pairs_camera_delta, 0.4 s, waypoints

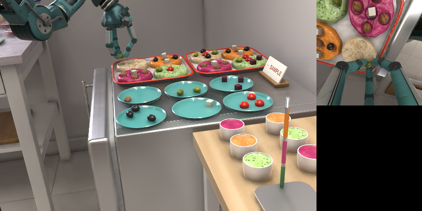R -125 -174 1218, 8 91 40, -99 5 9, 16, tips 0 -16 152, 14 8 152, -14 8 152. Base. Camera 1235, -8 -91 -41

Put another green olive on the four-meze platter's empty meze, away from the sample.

position x=+1 y=+16 z=+6 grip=-15 thumb thumb_x=+0 thumb_y=+2 thumb_z=-1 index index_x=-3 index_y=-2 index_z=-1 middle middle_x=+3 middle_y=-2 middle_z=-1 | base forward=+0 left=+0 turn_left=+0.0
